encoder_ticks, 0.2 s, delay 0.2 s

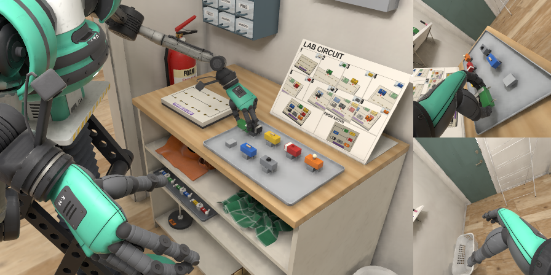R joints -8 17 57 140 48 -91 69, 348 -446 424, 71 49 -51, 43 -87 -23, 96, tips 15 -12 123, 21 106 124, 4 106 125, -13 107 122, -28 104 102. L joints -4 55 -17 90 75 -36 -55, 423 370 61, 16 15 -98, -69 73 0, 47, tips 15 -16 124, 24 -77 126, 6 -78 125, -10 -42 57, -22 -41 51. Torso joints 406. Base. Camera 434 -776 766, -10 83 -56, 99 11 -2
1960,2238,2696,3638,2597,1013,2831,96,15,-12,123,21,106,124,4,106,125,-13,107,122,-28,104,102,2001,2679,1853,3070,2905,1634,1428,47,15,-16,124,24,-77,126,6,-78,125,-10,-42,57,-22,-41,51,406,0,0,2048

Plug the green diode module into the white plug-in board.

1960,2237,2697,3638,2597,1013,2831,96,15,-12,123,21,106,124,4,106,125,-13,107,122,-28,104,102,1822,2624,1956,3245,2445,1742,1667,32,17,-36,120,23,-67,123,6,-67,123,-11,-43,56,-21,-41,52,406,0,0,2048
